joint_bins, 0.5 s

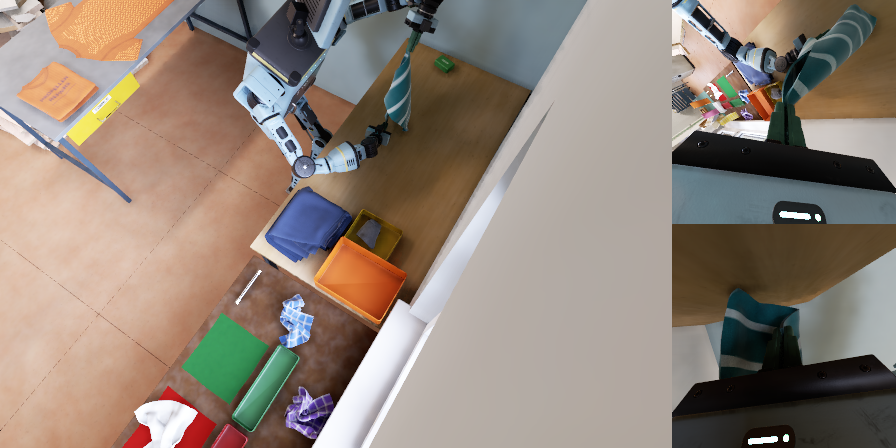R joints 78 24 -73 86 118 -43 -68, 482 75 98, -11 93 -36, -99 -11 0, 3. L joints 138 27 -69 61 124 -106 11, 520 135 538, -5 -56 -82, 66 60 -45, 2. Torso joints 438. Base. Camera 960 -1039 1725, -23 32 -92, 85 53 -3

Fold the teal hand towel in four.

145 150 115 151 120 127 152 1 126 141 125 136 137 128 168 0 128 128 128 128
